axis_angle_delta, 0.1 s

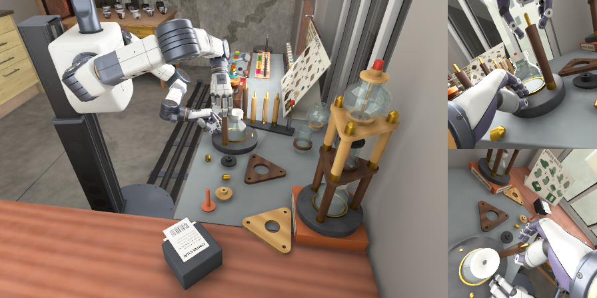R 511 -144 188, 1 -1 -100, 2 -100 1, 35, tips 14 22 124, 24 72 125, 6 71 125, -10 41 63, -21 40 57. L 479 -68 47, 59 -23 -77, -81 -13 -58, 3, tips 16 -38 124, 24 -56 126, 6 -56 125, -10 -40 66, -22 -39 60. Base. Camera 425 -1056 710, 7 79 -61, 100 -9 0

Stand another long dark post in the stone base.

right position: 0.1 0.0 1.9; gripper: 3.5; thumb: 0.0 0.0 0.0; index: 0.0 0.0 0.0; middle: 0.0 0.0 0.0; ring: 0.0 0.0 0.2; little: 0.0 0.0 0.2
left position: 0.0 0.3 -0.6; rotation: 0.70 0.69 0.19 0.6; gripper: 1.9; thumb: -0.9 1.6 0.3; index: 0.0 0.0 -0.1; middle: 0.0 0.0 0.0; ring: 0.0 0.0 -0.1; little: 0.0 0.0 0.0
